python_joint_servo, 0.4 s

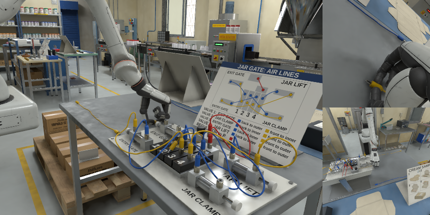R joints 4 40 115 -146 17 146, 656 -59 -3, -1 -5 -100, 97 -26 0, 0, tips 24 52 153, 27 80 155, 9 61 102, -14 57 91, -30 56 81. Torso joints 582. Base. Camera -2 -849 390, 63 72 -29, 76 -65 2
arm.servo_j([0.068, 0.704, 2.012, -2.552, 0.303, 2.542])
arm.gripper.move(0.000)
arm.move_thumb(0.024, 0.052, 0.153)
arm.move_index(0.027, 0.080, 0.155)
arm.move_middle(0.009, 0.061, 0.102)
arm.move_ring(-0.014, 0.057, 0.091)
arm.move_little(-0.030, 0.056, 0.081)
torso.move(0.582)
base.move(0.000, 0.000, 0.000)

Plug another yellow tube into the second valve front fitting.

arm.servo_j([0.067, 0.647, 2.036, -2.474, 0.286, 2.473])
arm.move_thumb(0.028, 0.073, 0.143)
arm.move_index(0.030, 0.060, 0.144)
arm.move_middle(0.009, 0.061, 0.095)
arm.move_ring(-0.015, 0.057, 0.084)
arm.move_little(-0.030, 0.058, 0.076)
